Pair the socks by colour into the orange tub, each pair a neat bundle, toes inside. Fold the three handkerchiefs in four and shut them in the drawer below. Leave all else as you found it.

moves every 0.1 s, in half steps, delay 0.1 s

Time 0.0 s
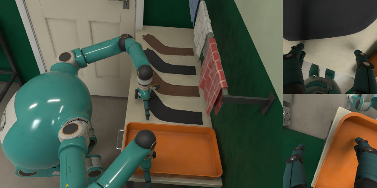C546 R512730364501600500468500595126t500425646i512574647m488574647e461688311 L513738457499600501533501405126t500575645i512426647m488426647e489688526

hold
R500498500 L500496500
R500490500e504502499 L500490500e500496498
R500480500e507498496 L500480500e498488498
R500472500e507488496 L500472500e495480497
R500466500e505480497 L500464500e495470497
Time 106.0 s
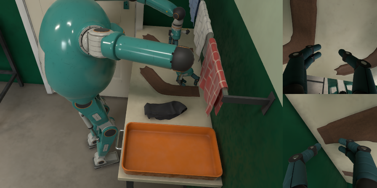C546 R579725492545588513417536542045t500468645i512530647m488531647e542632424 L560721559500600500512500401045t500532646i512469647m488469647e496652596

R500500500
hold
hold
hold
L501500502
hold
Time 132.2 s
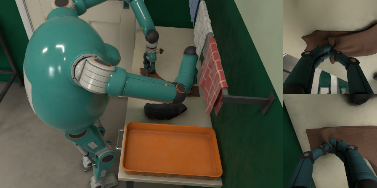C546 R577734493508600502401508506000t500492646i512505647m488504647e542675423 L523736526500600500547500412000t500508646i512494646m488495647e482627563

R506516508497500512500 L506518510
R505514505498500508500 L503512505
R503510503498500506500 L501508502
L501506502
R500502500
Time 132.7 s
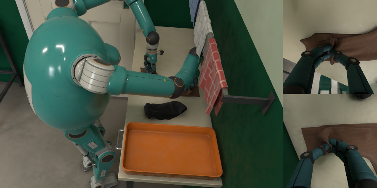C546 R578737494500600500400500506000t500492646i512505647m488504647e541674429 L524739527500600500547500412000t500508646i512494646m488495647e483630563

L500500500
hold
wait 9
R504504501t500522487i500484491m500482490 L499502502t500478488i500516492m500516492
R506506502t500510493i500495496m500494495 L499502504t500490494i500505496m500505496
R506504500t500489499i500514500m500515499 L498502506t500511499i500487500m500486500
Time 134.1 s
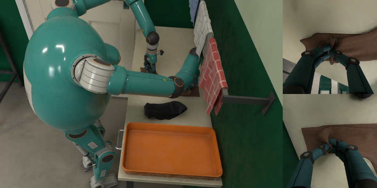C546 R578737494500600500400501506000t500492645i512506646m488505647e540674430 L524739527500600500547500412000t500508645i512494646m488494647e482630564

R506504500t500476500i500521500m500522500 L498502506t500523500i500475500m500479500
R506502500t500474502i500522501m500522501 L498502506t500525501i500474501m500478501
R504500501t500478500i500524500m500525500 L497500503t500523500m500481500
R504502501t500486499i500520499m500521499 L497500503t500515499i500488500m500486500
R506502502t500491499i500516499m500516499 L498500506t500510499m500490500
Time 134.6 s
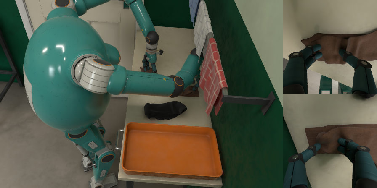C546 R580738494500600500400500506058t500462645i512537646m488537646e540674430 L523739529500600500547500412056t500539645i512466646m488467646e482629564

R506500500t500496500i500506500m500505500 L498502506t500504500i500498500m500497500
R506500500t500508500i500492500m500492500 L497502503t500491500i500507499m500508499
R506500500t500518498i500483499m500483499 L497500503t500481498i500514498m500515498
R506500500t500525495i500478497m500478497 L499500504t500474494i500519496m500520496
R506500500500500500500i500483497m500483497 L498500506t500482495
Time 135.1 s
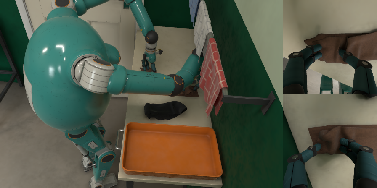C546 R581738494500600500400500506032t500477643i512526645m488526645e540673431 L522739530500600500547500412028t500523643i512477644m488478644e481629565

R506500500t500509498i500490499m500490499 L498500506t500492499i500508499m500508499
R506500500t500501502i500495501 L499500504t500501502i500502501m500503501
Rt500497503i500499502m500499502 L499500504t500504503i500500502m500500502
R504502499t500496503 L496500505t500504503i500499502m500499502
R506502500 L496502505i500499502
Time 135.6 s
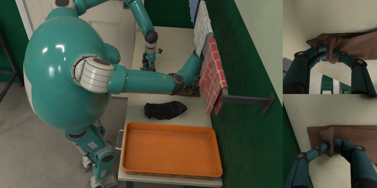C546 R583738494500600500400500506017t500483643i512517645m488517645e540672432 L522739531500600500547500412018t500519643i512484645m488485645e480629566

Ri500500501m500500501 Lt500502501m500499501
Rt500498501i500500501
Ri500500501 L500500500t500501501
Li500499501m500499501
hold
hold
hold
Rt500499501m500501501
hold
hold
Rm500499500
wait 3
Ri500501500m500501500 Lt500501500i500499500
Rt500495500i500506500m500506500 Lt500505500i500494500m500494500
Rt500488500i500513500m500513500 Lt500510500i500487500m500487500
Rt500486500i500516501m500516501 Lt500511500i500485500m500484500
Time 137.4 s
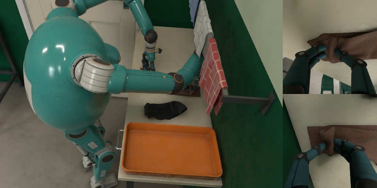C546 R583738494500600500400500506025t500477646i512520646m488520646e540672433 L521739531500600500547500412026t500524645i512481646m488481646e480629567

Ri500514501m500514501 Lt500510500i500487500m500486500
Rt500493500i500511501m500511500 Lt500507500i500490500m500490500
Ri500509500m500509500 Li500492500m500493500
Rt500496500m500507500 Lt500501500m500499500
Rm500505500 Lt500498500i500500501m500502500
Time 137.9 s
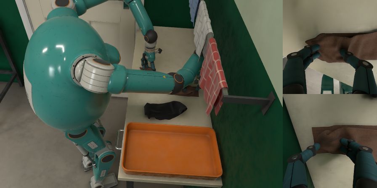C546 R583738494500600500400500506053t500465645i512535646m488535646e540672433 L521739531500600500547500412054t500536645i512465646m488464646e480629567

Rt500498500i500504500m500504500 Lt500494500i500506500m500506500
Rt500504499i500498500m500498500 Lt500489498i500510499m500509499
Rt500509499i500493500m500493500 Lt500489498i500510499m500509499
Rt500514498i500489499m500489499 Lt500493499
Ri500490499m500490499 Li500504500
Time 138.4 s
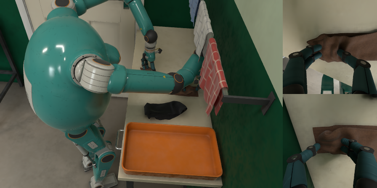C546 R583738494500600500400500506047t500470645i512534646m488534646e540672433 L521739532500600500547500412034t500525644i512474646m488473646e480629567

Rt500506499 Lt500500501
Rt500502500i500496500m500496500 Lm500501501
Rt500500501 Lt500501501
Rt500499502i500499501m500499501 Li500500501
Rt500498501
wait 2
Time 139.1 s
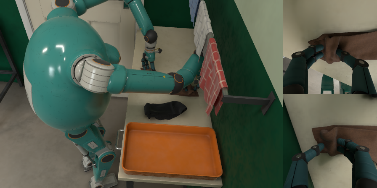C546 R583738494500600500400500506033t500476645i512526646m488526646e540672433 L521739531500600500547500412032t500525645i512476646m488475646e480629567

L500504500
R500506500 L500506500
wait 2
Lt500501500
R498504499t500504499i500496499m500496499 L502504499t500496499i500503499m500504499
R496504501t500512497i500491498m500490498 L504504495t500488497i500509498m500510498
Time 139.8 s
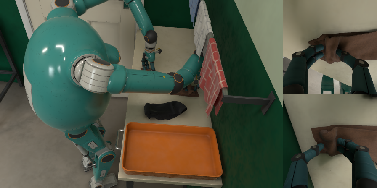C546 R583738494500600500400500506031t500476645i512525646m488525646e540672433 L522740531500600501547500412031t500524645i512477646m488476646e480629566

R494504500t500519493i500485496m500485496 L504504493t500481493i500515495m500515495
R494504500t500518493i500485496m500485496 L504502495t500481492i500515495m500515495
R496502499t500514495i500487497m500487497 L504502495t500485494i500512496m500512496
R496500499t500509497i500490497m500489497 L504500495t500491497i500508498m500508498
R494500500t500509497i500490497 L502500494t500491498i500508499m500507499
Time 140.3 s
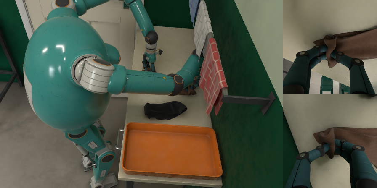C546 R581738494500600500400500506003t500493640i512513643m488513644e540673431 L523740530500600500547500412000t500507639i512490642m488491642e481630565

R494502500t500511496i500489497m500489496 L502500494t500491497i500509498m500508498
R494502500m500489496 L502500494t500489496i500510497m500509498
R494502500t500512495m500488496 L504502495t500488495i500511496m500510497
R494502500t500513494i500489496 L504502495i500511496m500511496
R494502500i500488496m500487496 L502502494t500487494i500512496
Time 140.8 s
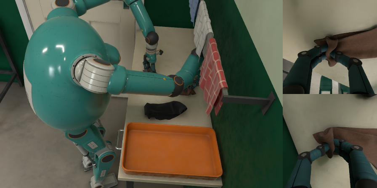C546 R580738494500600500400500506002t500493642i512511644m488512645e540674430 L523740528500600500547500412000t500507642i512491644m488491644e482630564

Rm500487495 Lm500512495
Rt500514493 Li500513495
Ri500487495m500486494 Lt500486493
Lm500512495
L501502498
hold
Lm500513495
hold
L502500501499498502500i500513494
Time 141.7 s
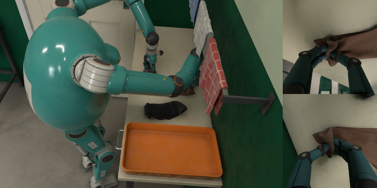C546 R579738494500600500400500506002t500492642i512511645m488512645e540674430 L523740528500600500547500412000t500507642i512491645m488492645e482630564

L502494499499496502500t500485492i500514494
L503486497502494501500
L504478495504490501500m500513494
L504476493505488504500
Rt500515493 L507476491505490504500
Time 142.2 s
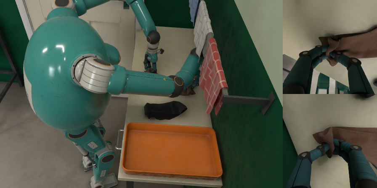C546 R579738494500600500400500506002t500492642i512511645m488512645e540674430 L524736527498600503553503416000t500507642i512492645m488492645e483628562

L507478489503492503500
L507480489503494503500
L510482488503498503500
L512482487503500503500e512486478
L513482483503500503500e513488475
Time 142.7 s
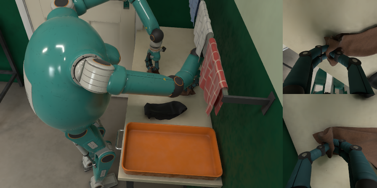C546 R579738494500600500400500506002t500492642i512511645m488512645e541674430 L527730523495600506557508418000t500507642i512492645m488492645e485624558

L514484481505500504500
L515484481
L513490483504500501500
L510492486
L508496488501500502500
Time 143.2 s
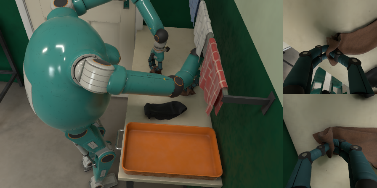C546 R579738494500600500400500506002t500492642i512511645m488512645e540674430 L530726519494599510557512418000t500507642i512492645m488492645e488623552

L506496493
L503498497
hold
hold
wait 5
L506502493502500501500
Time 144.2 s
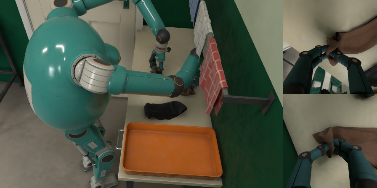C546 R579738494500600500400500506002t500492642i512511645m488512645e540674430 L531726518493599510557512418000t500507642i512492645m488492645e489623551

L510502486
L514504481503500503500
L517508478505500504500
L517510478505500504500
L516512480505500504500
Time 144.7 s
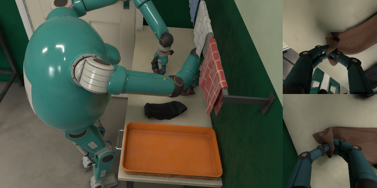C546 R579738494500600500400500506002t500492642i512511645m488512645e540674430 L535727513490599514556517419000t500507642i512492645m488492645e493627544

L516514480503500503500
L514514481503500503500
L513518483506500502500
L513522485506500502500
L510522488503500503500
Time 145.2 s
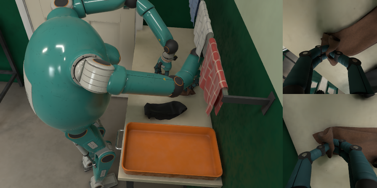C546 R579738494500600500400500506002t500492642i512511645m488512645e540674430 L539732507487598518556522420000t500507642i512492645m488492645e496633535

L507520489503500503500
L506516493
L503512497
L502506499
hold
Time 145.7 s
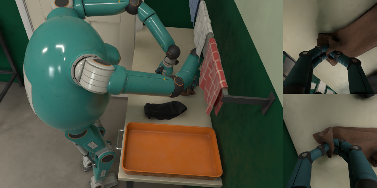C546 R579738494500600500400500506002t500492642i512511645m488512645e540674430 L540735506486597519555524420000t500507642i512492645m488492645e497637532

hold
L500502500
hold
L500500500502500501500
hold
L500498500t500490495i500509496m500509496
L500496500t500502500i500498499m500498499
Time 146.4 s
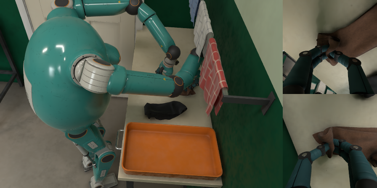C546 R579738494500600500400500506002t500492642i512511645m488512645e540674430 L540735506486597520555524420000t500507642i512492645m488491645e497637532

Lt500513502i500489501m500489501
Lt500515503i500487502m500488502
Lt500514503i500489502m500489502
Lt500506502i500495501m500495501
Lt500501500
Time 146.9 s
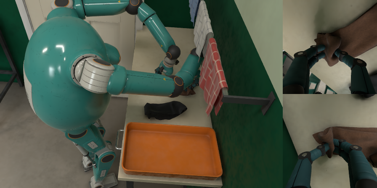C546 R579738494500600500400500506002t500492642i512511645m488512645e540674430 L540735506486597520555524420026t500522645i512479647m488479647e497637532

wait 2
L502498501t500501500
L502484499498500499500t500507500i500493500m500493500
L504470495496500499500
L503458497497500497500
L502454501495500496500
L499458512493502496500
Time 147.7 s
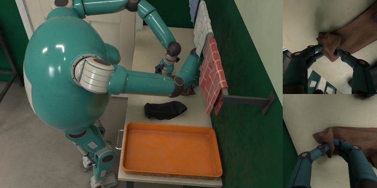C546 R579738494500600500400500506002t500492642i512511645m488512645e540674430 L540726506488598517556521420039t500529645i512472647m488472647e496630535

L495468526491502495500
L495472542491502495500
L490476558491502495500
L488480567491502493500e468472564
L487484571493502494500
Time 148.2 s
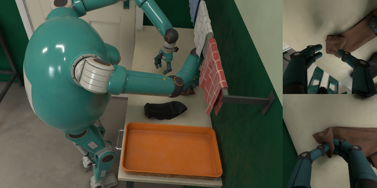C546 R579738494500600500400500506002t500492642i512511645m488512645e540674430 L539719516493599510555512417040t500529645i512472647m488472647e489622550

L487488571493502496500
L487494569493502496500
L491498564495502496500
L492500560496504499500
L492500558
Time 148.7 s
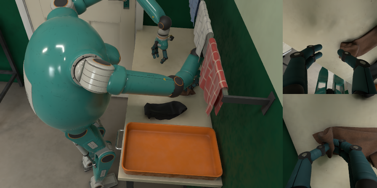C546 R579738494500600500400500506002t500492642i512511645m488512645e540674430 L535717535498600504553505416040t500529645i512472647m488472647e479621565

L492500558498502499500
L492500558499502498500
L492500558499504498500
L494500559
L494500560498502499500e478502521
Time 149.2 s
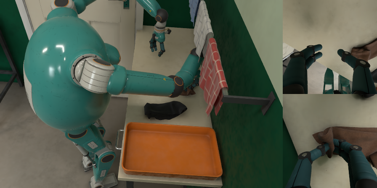C546 R579738494500600500400500506002t500492642i512511645m488512645e540674430 L533717551499600502551502414040t500529645i512472647m488472647e472622574

L494500560498502499500
L494500559498504499500
L494502552
L495500546501502498500
L498500537501502498500
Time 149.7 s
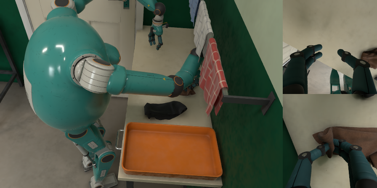C546 R579738494500600500400500506002t500492642i512511645m488512645e540674430 L531717567499600500549501413040t500529645i512472647m488472647e466624579

L499500525
L499500512
L499500504500500500500
hold
hold
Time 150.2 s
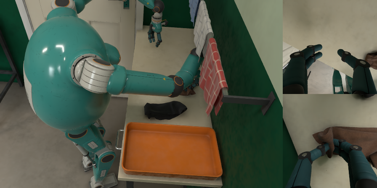C546 R579738494500600500400500506002t500492642i512511645m488512645e540674430 L530717571500600500548500412040t500529645i512472647m488472647e465624580

R500502500
R502502501t500506496i500494497m500493497
R504502499t500490501i500508500m500507500
R504502499t500479503i500517501m500516501
R506500500t500478504i500518502m500517502
R506500502t500481502i500516501m500516501
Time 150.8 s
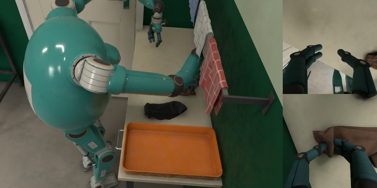C546 R580738494500600500400500506031t500475645i512523646m488523646e540673431 L531717571500600500548500412040t500529645i512472647m488472647e465624580

R504502501t500488501i500512501m500512501
R504502499i500509501
R504502499t500498500i500504501m500503501
R504502501t500508499i500495500m500495500
R504502501t500516496i500488498m500488498
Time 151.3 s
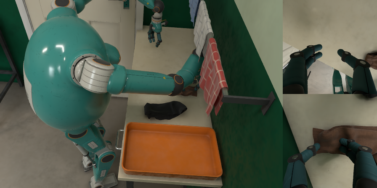C546 R581738494500600500400500506043t500470645i512530646m488530646e540673432 L530717571500600500548500412040t500529645i512472647m488472647e465624580

R506502500t500522493i500482496m500482496
R506502500t500515496
R504500499t500505499i500493499m500493499
R504500499t500499502i500499501m500499501
R504500499t500497503i500501502m500501502
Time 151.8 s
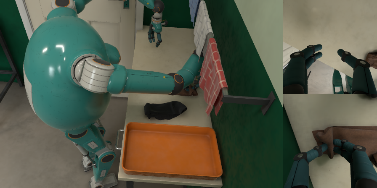C546 R583738493500600500400500506013t500486641i512516644m488516644e540672432 L531717571500600500548500412040t500529645i512472647m488472647e465624580

Rt500496503i500502502m500502502
hold
R500502500
Rt500498501i500501501
hold
Rt500498501m500501501
hold
R500500500i500502501 L501502496t500499500i500501500m500501500
R500496500501500496500t500497501i500504501m500504501 L500502484498500499500t500495499i500505499m500505499
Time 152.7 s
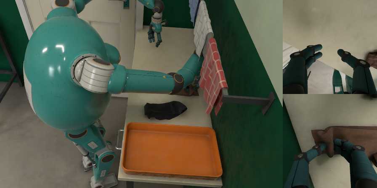C546 R583738494501600500400501506020t500480645i512518646m488518646e540672432 L531717570500600500548500412039t500528645i512473647m488473647e465624580

R500490500502500492500t500495501i500506501m500506501 L501502467496498499500t500499500i500501500m500501500
R499484498503500490500t500494500i500507500m500507500 L501502451497496497500t500494499i500505499m500505499
R497480497503500488500i500505500m500505500 L501502442497496497500t500499500i500501500m500501500
R497480497502500486500 L500504440495496496500t500501500
R495482496502500486500 L502506440495496496500t500502501i500499501e514492487
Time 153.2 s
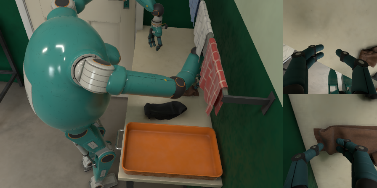C546 R583733493511599502401511506034t500474645i512525646m488525647e542672426 L531718558503600497551496414032t500525645i512476646m488476646e467623578

R495482495503500488500 L501506444495496496500m500499500
R495482495503500488500 L501506444494496498500
R495482495503500488500 L502506447495496496500
R492484490501500488500 L502508447497496497500
R490486483500502492500 L502508447494496498500
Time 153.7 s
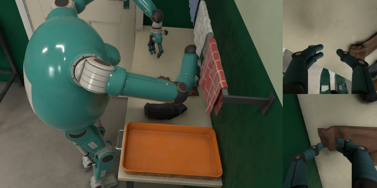C546 R581728491524597504403523507034t500474645i512525647m488525647e543672418 L532720541506600492554490416034t500526646i512475647m488475646e471622574

R488486476500502494500 L502510449494496498500
R482486468501502496500 L501512451495496496500
R479486457501502496500 L503512451495496496500
R475486449500502494500 L503512451495496496500
R472486444500502494500 L503512451495496496500e520502481
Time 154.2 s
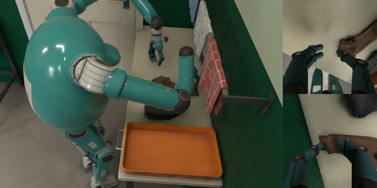C546 R576724480529595504405529509034t500474645i512525647m488525647e544673406 L533723527509599488557485419034t500526646i512475647m488475646e476624570

R468488437499502496500 L503514453495496496500e520502479
R468490435499502496500 L503514457495496496500
R471490440 L504512462494496498500
R473492447501500498500 L503512468496496499500
R480496459501500498500 L502510478
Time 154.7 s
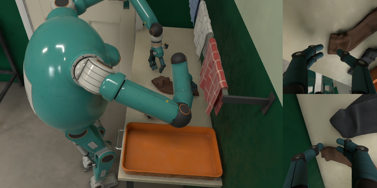C546 R568721464533594504406533510034t500474645i512525647m488525647e542672388 L534727516512598484560480422034t500526646i512475647m488475646e480625565

R489498474499500498500 L502506486499498498500
R494498490 L502502494
L500500500498500499500
L500500500
hold
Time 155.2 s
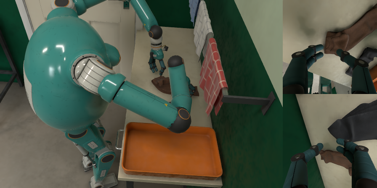C546 R567721461534594504406534510034t500474645i512525647m488525647e541671385 L534727515513598483560479423034t500526646i512475647m488475646e481626565

L500502500
L502508501500502500500
L504518499500506500500
L504526499498508499500
L504530499498508499500
L504530499499508498500
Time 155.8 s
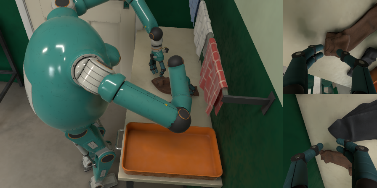C546 R567721461534594504406534510034t500474645i512525647m488525647e541671385 L535732515512598482556478420034t500526646i512475647m488475646e482631565

L505530497499508498500
L506528500499508498500
L504522499498506499500
L502516501498504499500
L500512500
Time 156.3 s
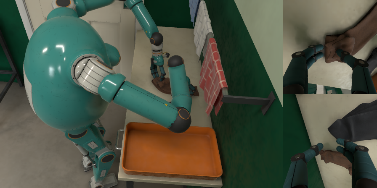C546 R567721462534594504406534510034t500474645i512525647m488525647e541671385 L536739514512597479550476417034t500526646i512475647m488475646e483637564

hold
L502504499500502500500i500499500
hold
L500504500
Lt500498500i500500501m500501501
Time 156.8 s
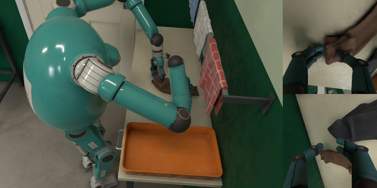C546 R566721461534594504406534510034t500474645i512525647m488525647e541671385 L536739514512597479549476416033t500526646i512476646m488476646e483637564

L501504498t500495500i500504501m500504501
L503504497498500499500t500495500
Lt500494500i500505500m500505500
L501504498498498499500t500494500i500505500m500505500
L501504496t500494500i500505500m500505500
L501504498499500498500t500494500i500505500m500505500
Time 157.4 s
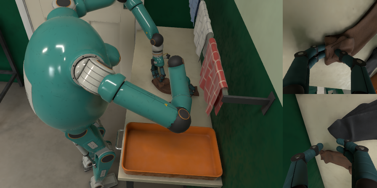C546 R566721461534594504406534510034t500474645i512525647m488525647e541671385 L537739513513597478549474417020t500520646i512483647m488483647e483638564

L501504498t500493499i500506500m500505500
L501504498498500499500t500493499i500506500m500506500
L502504499t500498499i500506500m500506500
L502504499i500507499m500506499
L501506498500500500500i500507499m500507499
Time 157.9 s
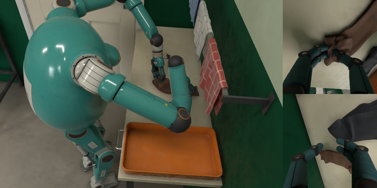C546 R566721461534594504406534510034t500474645i512525647m488525647e541671385 L537739512514596476549472417011t500517646i512489647m488489647e483639565

L501504496498500499500i500507499m500506499
L501504496i500506500m500505500
Li500506500m500505500
L501504496t500499500i500505500m500505500
L501504498500500500500t500498499i500503499m500502499
